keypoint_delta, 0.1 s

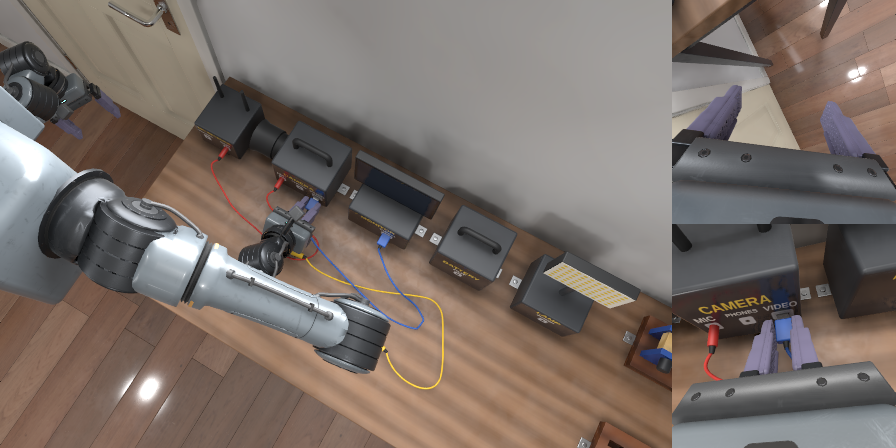R -67 1173 388, 42 56 72, 86 0 -50, 20. L -562 1153 590, 30 94 -13, -89 23 -40, 94. Base. Camera 2110, -1 96 28, 100 1 0

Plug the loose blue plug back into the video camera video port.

R502500503508500495492500504 L500500500
